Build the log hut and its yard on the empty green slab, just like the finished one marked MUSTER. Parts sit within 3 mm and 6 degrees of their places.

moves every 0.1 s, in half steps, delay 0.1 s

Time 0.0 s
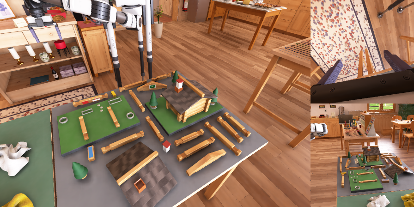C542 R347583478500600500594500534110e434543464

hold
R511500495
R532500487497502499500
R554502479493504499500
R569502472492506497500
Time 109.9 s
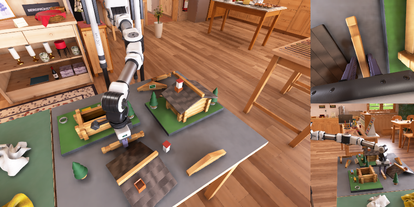C542 R468643342500600501453500588025e477571430

hold
hold
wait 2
R500470500
R496442502
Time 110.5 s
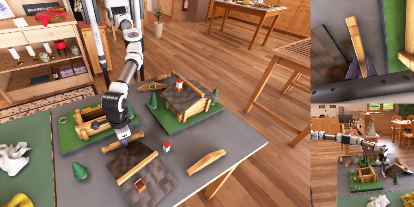C542 R468643342500600501453499588017e477571430

R482434504
R464440508
R449434513
R440424519501498502500
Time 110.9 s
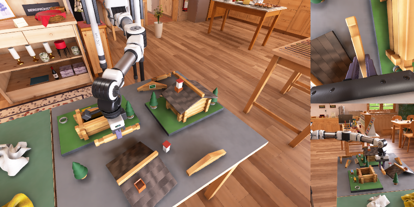C542 R463629343500600500453500588017e480564431

R434422524
R428432529
R422460545
R419486562e523498511
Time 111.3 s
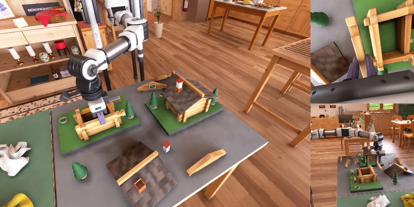C542 R448613349500600500452500588017e483556432

R430502577
R441510587502498499500
R457524588
R469532581
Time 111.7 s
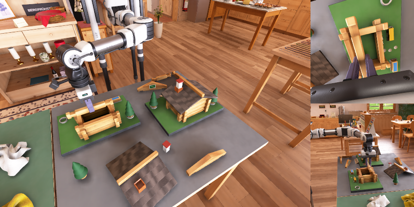C542 R434614366501600500452501588017e489556435

R479532565
R486524546
R492514526
hold
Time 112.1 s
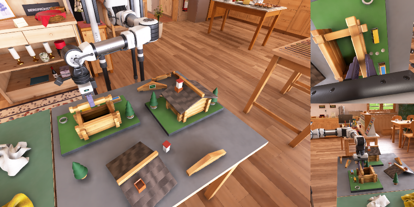C542 R429620378501600500451500587017e495558438

hold
hold
R502510499
R502520499
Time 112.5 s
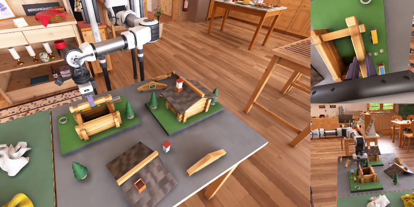C542 R429620378501600500451500587017e495558439

R500524500
R500520500
R500516500
R500514500498500501513
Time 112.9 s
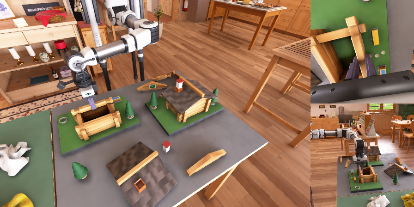C542 R429625378501600501451500587017e495561439

hold
hold
hold
hold
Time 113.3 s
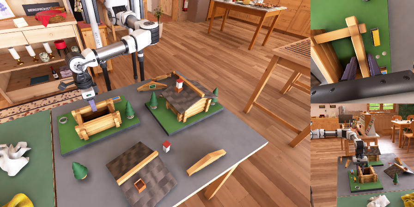C542 R429626378501600500451501587030e495562439

hold
R500470500
R504442503
R517440517
R534456535
